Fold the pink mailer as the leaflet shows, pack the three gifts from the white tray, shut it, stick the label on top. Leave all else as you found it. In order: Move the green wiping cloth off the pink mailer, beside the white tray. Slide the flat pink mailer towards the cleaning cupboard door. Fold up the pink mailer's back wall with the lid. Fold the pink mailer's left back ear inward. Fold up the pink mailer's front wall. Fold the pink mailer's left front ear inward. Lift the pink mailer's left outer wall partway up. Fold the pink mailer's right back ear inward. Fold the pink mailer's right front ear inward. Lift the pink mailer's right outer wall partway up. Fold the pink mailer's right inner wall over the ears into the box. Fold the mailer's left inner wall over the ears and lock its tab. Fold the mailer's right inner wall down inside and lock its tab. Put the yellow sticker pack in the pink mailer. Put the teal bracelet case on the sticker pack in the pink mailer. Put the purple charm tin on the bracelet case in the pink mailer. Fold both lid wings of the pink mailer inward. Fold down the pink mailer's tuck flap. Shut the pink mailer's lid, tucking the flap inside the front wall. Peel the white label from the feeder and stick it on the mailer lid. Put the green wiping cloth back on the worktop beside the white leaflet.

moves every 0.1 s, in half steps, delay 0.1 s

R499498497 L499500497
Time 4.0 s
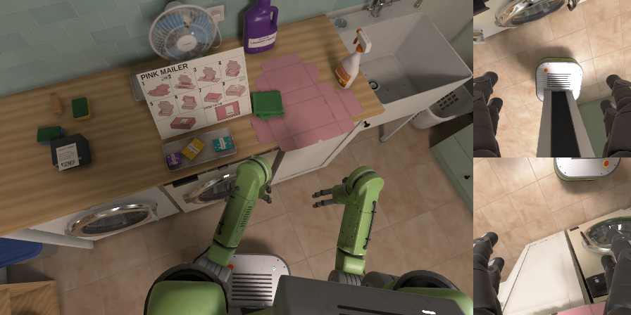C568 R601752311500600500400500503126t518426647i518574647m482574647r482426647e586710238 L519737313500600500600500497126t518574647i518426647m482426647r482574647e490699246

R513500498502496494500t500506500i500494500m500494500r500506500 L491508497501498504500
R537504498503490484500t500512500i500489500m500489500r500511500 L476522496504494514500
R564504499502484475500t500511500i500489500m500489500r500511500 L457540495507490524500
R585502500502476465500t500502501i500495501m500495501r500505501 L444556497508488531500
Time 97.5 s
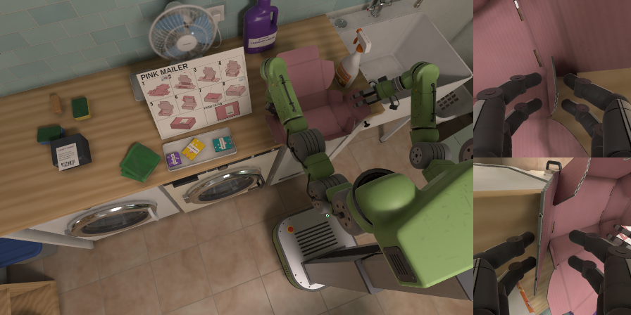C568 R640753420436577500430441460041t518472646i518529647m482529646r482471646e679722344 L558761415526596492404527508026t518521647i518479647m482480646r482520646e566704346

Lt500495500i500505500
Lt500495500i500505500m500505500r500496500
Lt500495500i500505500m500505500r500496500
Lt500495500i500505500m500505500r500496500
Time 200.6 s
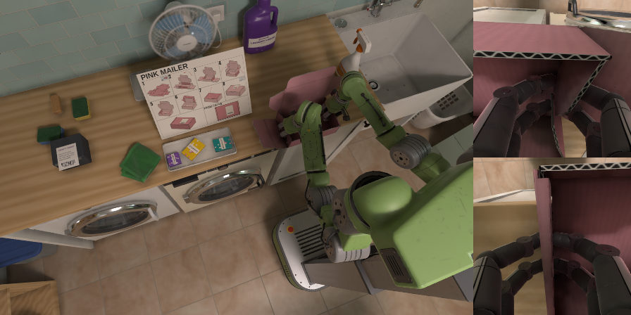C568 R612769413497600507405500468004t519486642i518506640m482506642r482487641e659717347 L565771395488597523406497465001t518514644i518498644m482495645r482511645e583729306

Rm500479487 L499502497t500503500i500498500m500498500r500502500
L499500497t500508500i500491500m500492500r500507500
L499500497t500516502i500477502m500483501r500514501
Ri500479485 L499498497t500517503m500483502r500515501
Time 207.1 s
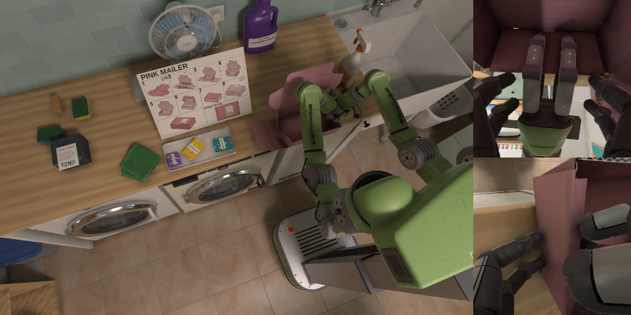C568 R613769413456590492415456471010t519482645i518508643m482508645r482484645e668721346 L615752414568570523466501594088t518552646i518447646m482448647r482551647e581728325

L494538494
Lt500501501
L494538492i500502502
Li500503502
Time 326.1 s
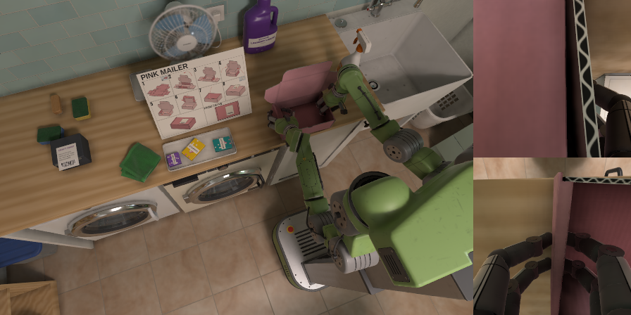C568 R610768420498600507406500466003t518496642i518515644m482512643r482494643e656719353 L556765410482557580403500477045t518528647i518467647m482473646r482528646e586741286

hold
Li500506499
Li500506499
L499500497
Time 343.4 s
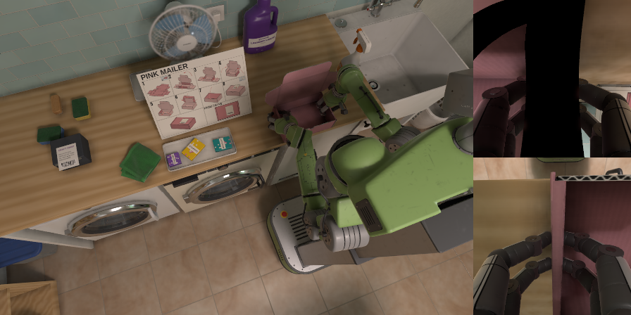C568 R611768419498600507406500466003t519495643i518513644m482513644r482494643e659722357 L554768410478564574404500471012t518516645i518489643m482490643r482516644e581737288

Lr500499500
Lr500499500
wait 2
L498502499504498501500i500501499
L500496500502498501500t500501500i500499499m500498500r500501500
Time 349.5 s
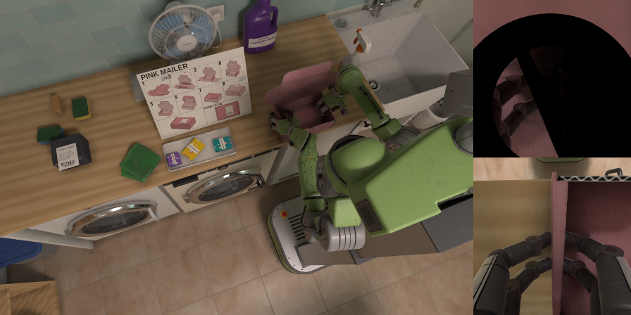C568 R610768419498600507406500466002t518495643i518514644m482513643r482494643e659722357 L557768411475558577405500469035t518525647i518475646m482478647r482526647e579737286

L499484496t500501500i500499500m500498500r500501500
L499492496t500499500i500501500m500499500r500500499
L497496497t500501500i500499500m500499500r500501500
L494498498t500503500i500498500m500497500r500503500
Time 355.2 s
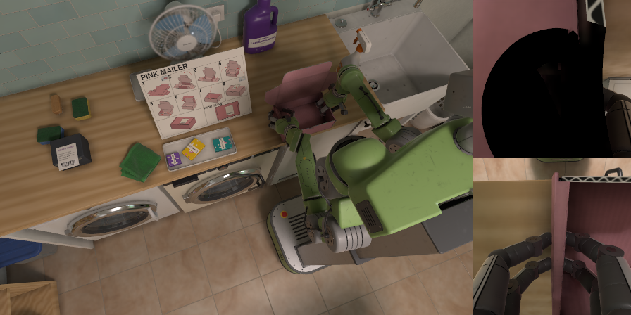C568 R611768419497600507406500466003t518495643i518514644m482513643r482494643e659722357 L557767411483558579402500479034t518525646i518475646m482476647r482526647e582737286

hold
L501518498508502503500
L501510498t500499500i500502500m500502500r500496500
L498500499506500500500t500495499i500507498m500507498r500491498
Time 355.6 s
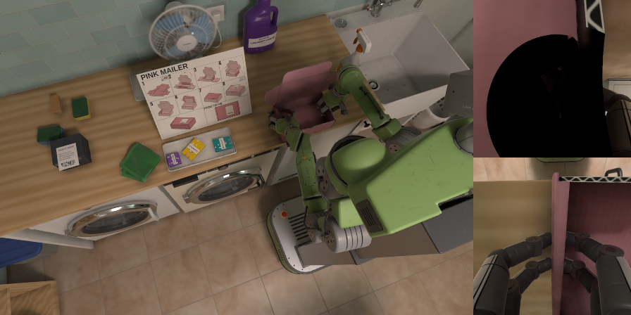C568 R611768419498600507406500466003t518495643i518514644m482513643r482494643e659722357 L557767410483560578402500479034t518525646i518474646m482476647r482526647e582737286

L499494497504498499500t500491498i500513496m500513496r500485496
L500492500502496501500t500486495i500520493m500518493r500478492
L500492500t500486495i500518494m500516494r500477492
L501496498500498500500t500485495i500514496m500513495r500477491
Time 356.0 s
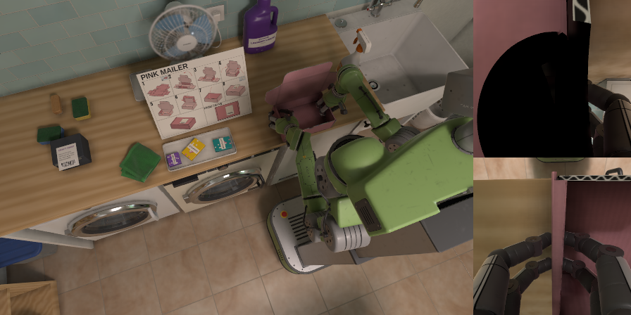C568 R611768420498600507406500466003t518495643i518514644m482513643r482494643e659722357 L556766410482561577403500477020t518520645i518484644m482488643r482521646e581736286

L501500498499496497500t500486496i500507499m500508498r500478492
L501500498499496497500i500502500
L501500498496496499500i500502500m500508497r500482493
L501500498496496499500i500503499m500510496
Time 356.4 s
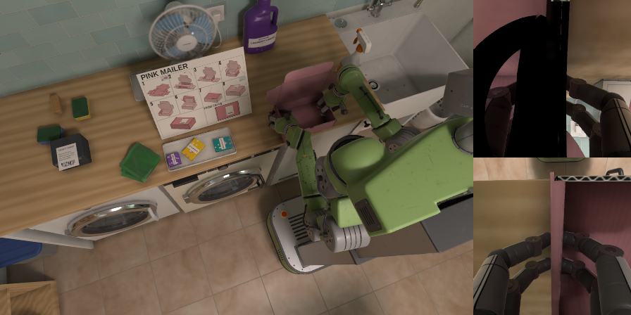C568 R611768420498600507406500466003t518495643i518513644m482513643r482494643e660722357 L555766410480562576403500474005t518514645i518492642m482494641r482514644e581736287

L498500499498496499500m500510495
L498500499498496499500r500484493
L499498497498494499500
L499498497
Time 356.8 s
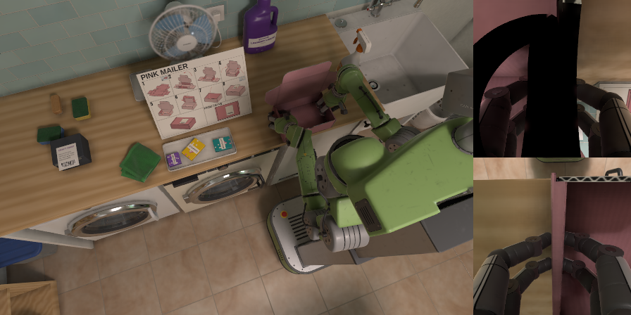C568 R610768419498600507406500466003t518495643i518514644m482513643r482494643e659722357 L554767410478564574404500472005t518513645i518492642m482493641r482514644e581736288

L499498497m500512494
Li500504499
Lt500492496m500513494r500486494
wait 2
Li500503500
Lm500514493
hold
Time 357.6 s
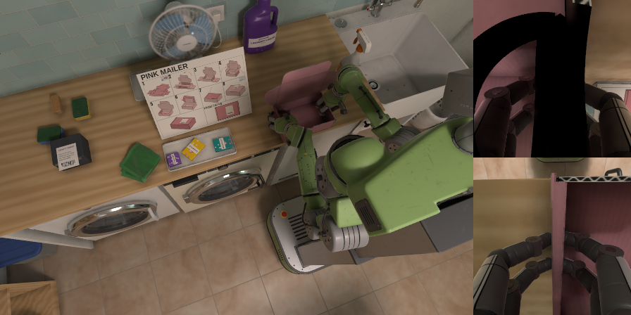C568 R610768419498600506406500466003t518495643i518514644m482513643r482495643e659722357 L554767410477564573405500470005t518512645i518491643m482493641r482513644e581736288

hold
L501504498503500499500t500494497i500499500m500509496r500489496
L499510497t500496498i500498501m500507497r500492497
L499512497502500501500t500497498i500497501m500505498r500494498
L501516498502500501500t500499499i500497501m500504499r500496499
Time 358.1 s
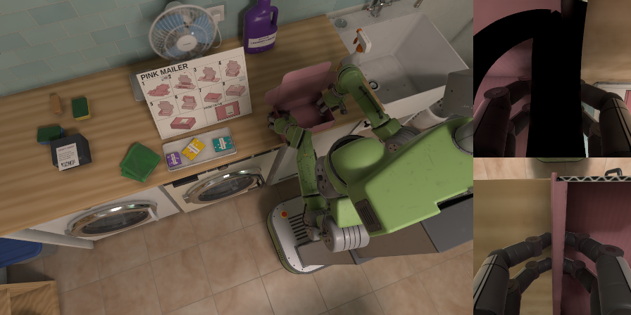C568 R610768419498600507406500466003t518495643i518514644m482513643r482495643e659722357 L554767410477563574405500470007t518512644i518489644m482492641r482513644e581736288

Rt501520488 L501522498504500501500i500502498m500503499r500497499
L501524498504498501500t501500500m500503500r500498500
L501526498i500502499m500499502r500496498
Lm500499502
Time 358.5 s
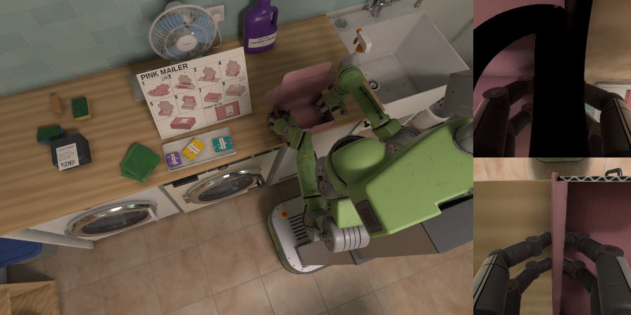C568 R610768419498600507406500466003t518495643i518514644m482513643r482494643e659722357 L554768410477562575405500470008t518513644i518490643m482491642r482513645e581736287

L499524497t500497500i500502500m500502501r500493498
Lr500494499
Lt500498500i500502500m500502500r500496499
L501518498t500500499i500501500m500500499r500499500
L500514500504500501500
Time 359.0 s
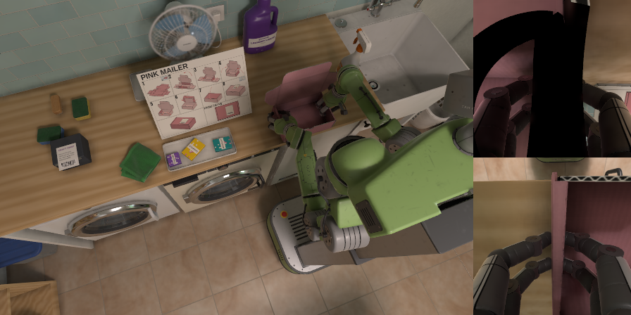C568 R610768419498600507406500466003t518495643i518514644m482513643r482494643e659722357 L554768410477563574405501470007t519513645i518490644m482490644r482513645e581736288

L498512499t500501500i500500499r500500499
L498510499503498503500
L500504500t500501500i500499500m500499500r500500499
L503498499502500501500t500502500i500497500m500497500r500502500
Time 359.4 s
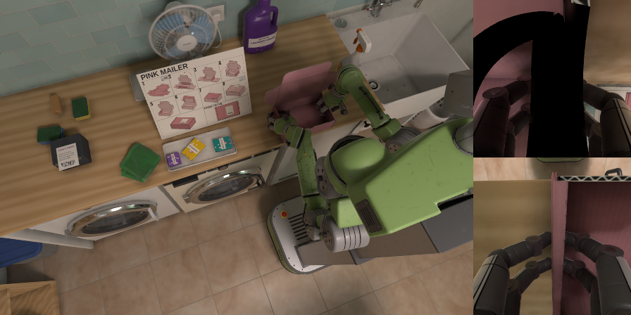C568 R610768419498600507406500466003t518495643i518514644m482513643r482494643e659722357 L554768410477564573405500470009t519514645i518489643m482490643r482514644e581736288

L503494499502500501500t500504500i500495500m500495501r500504500
L504490501501498503500r500504500
L504490501m500498501r500502500
L504494499500500500500
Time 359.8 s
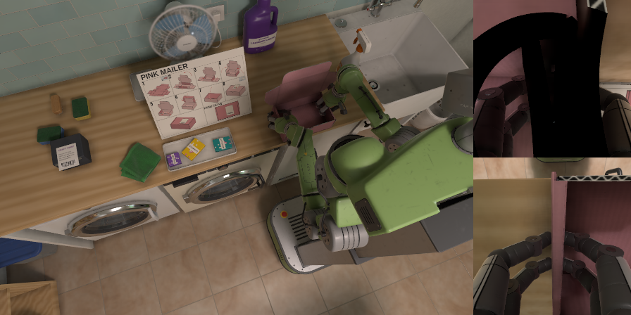C568 R610768420498600507406500466003t518495643i518514644m482513643r482494643e659722357 L554767410477564573405500470019t519518645i518483644m482485644r482518645e581736288

Lr500499500
L501498498i500502499m500500499
Lt500499500i500503499
hold
Lt500501502i500495502m500496503r500504502
Lt500500501i500500501m500499502r500498500
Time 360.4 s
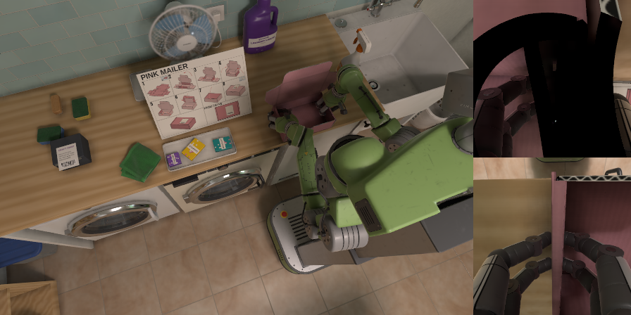C568 R610768419498600507406500466003t518495643i518514644m482513643r482494643e659722357 L555766410477564573405500470020t519518645i518482644m482485643r482518645e580736289

L499500497t500494498i500509498m500508498r500489497
Lt500491496i500516495m500514495r500484494
L499500497t500491497i500516495m500513495r500486495
L499500497t500493497i500512496m500510496r500487495
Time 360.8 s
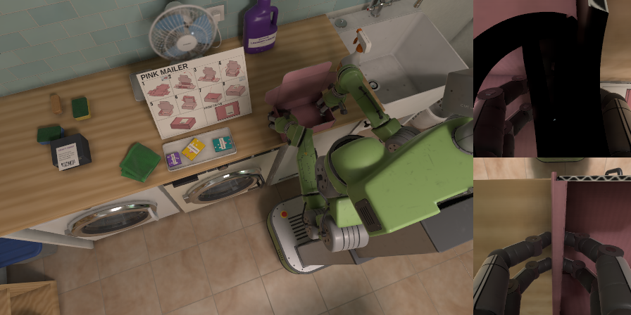C568 R610768419498600507406500466003t518495643i518514644m482513643r482494643e659722357 L554766410477564573405500470013t519514644i518485644m482490643r482514644e580736288

Lt500493497i500506497m500510495r500486494
L501502498t500496498i500503499m500507497r500490496
Lt500499500i500499501m500504499r500494498
hold
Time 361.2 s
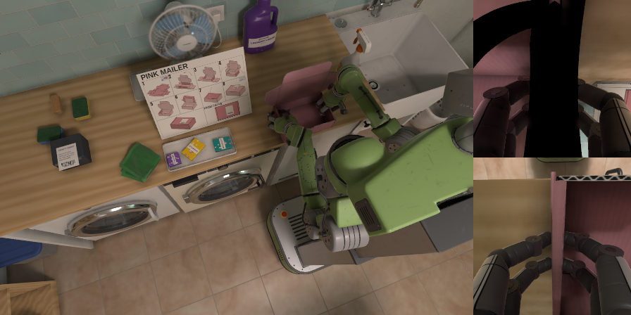C568 R610768419498600507406500466003t518495643i518514644m482513643r482494643e659722357 L554767410477564573405500470005t519512643i518490643m482491643r482512643e581736288

Lt500498499i500502499m500506497r500493497
L501500498t500496498i500505498m500508496r500490496
Lt500494497i500507497m500510495r500488495
Lt500496498i500504498m500508496r500490496
Lt500499500i500499500m500505498r500494498
hold
Lt500498499i500502499m500506497r500493497
Lt500499500i500501500m500505498r500494498
L503504499502500501500
L503510499t500498499i500502500m500506497r500493497
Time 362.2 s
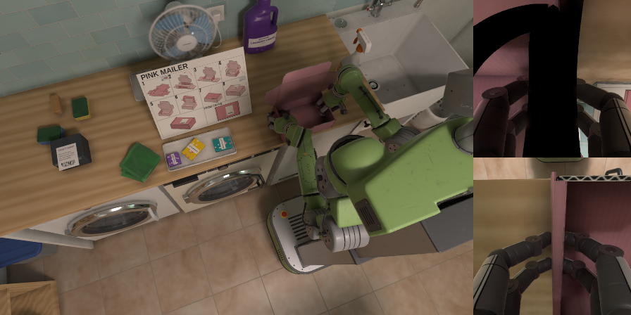C568 R610768419498600507406500466003t518495643i518514644m482513643r482494643e659722357 L554767410477564573405500470007t519512644i518489643m482491643r482512644e581736288

L503514499504500501500t500496498i500504498m500508496r500491496
L503518499504500501500t500495498i500505498m500509496r500489495
L503522497504500501500t500496498
L503526497504500501500i500503499r500490496
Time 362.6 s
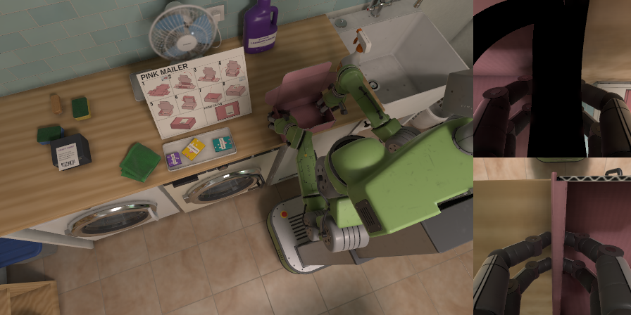C568 R610768419498600507406500466003t518495643i518514644m482513643r482494643e659722357 L554767410476562575405500470006t519512643i518490643m482491642r482512643e581736287

L503526497504500501500i500507497m500507497
hold
hold
R497498501t500515491i500477488m500475486r500526484
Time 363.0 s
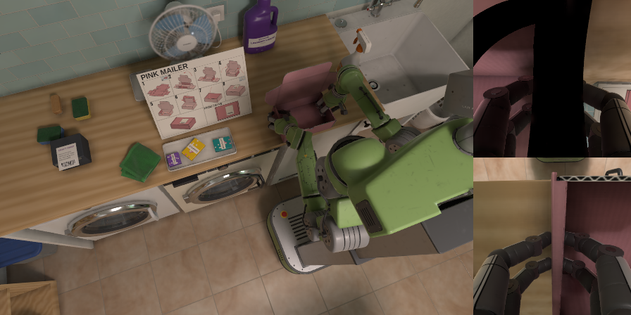C568 R610768419498600507406500466003t518495643i518514644m482513643r482494643e659722357 L554767410477562575405500470005t518512643i518491643m482491642r482512643e581737287

R496498501t500505498i500492497m500491497r500510496
Rt500499500i500501500m500501500r500500501e494508504
R494496500t500499500i500501500m500501500r500499500
R493496502t500499499i500501500m500501500r500499499
R493498502t500499499i500501500m500501500r500500499
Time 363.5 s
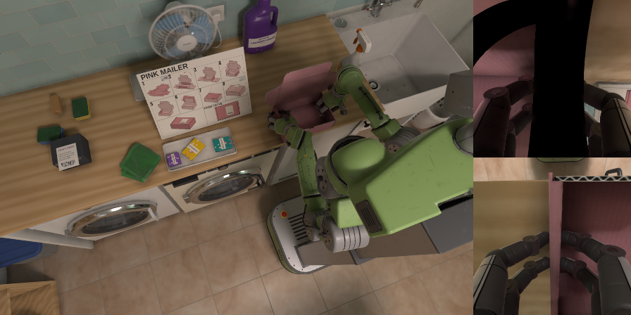C568 R610768419498600507406500466009t518491644i518516645m482515644r482490645e659722357 L554767410477562575405500470005t518512643i518491643m482491642r482512643e581737287

Rt500494500i500505500m500506500r500495499
R495496502t500484501i500515501m500515501r500484500
R495496502t500475501i500523501m500524501r500476500
R497498501t500477501i500529500m500523501r500474501
